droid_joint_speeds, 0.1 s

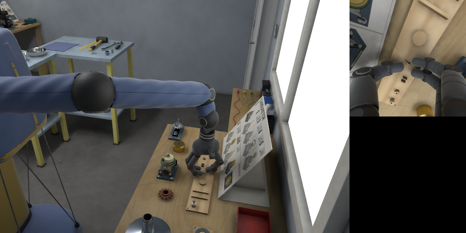R joints 101 9 -118 63 -71 21 -51, 956 -20 12, 0 0 -100, -96 -29 0, 16, tips 0 -20 158, 15 19 160, -15 19 160. Torso joints 603. Base. Camera 943 -959 810, -11 86 -50, 99 14 2

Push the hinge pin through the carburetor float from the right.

[0.05, 0.00, 0.02, 0.00, -0.05, 0.04, -0.02, 0.90, 0.000, 0.022, -0.003, 0.000, 0.000, 0.000, 0.000, -0.013, 0.001, 0.001, 0.000, 0.000, 0.00]
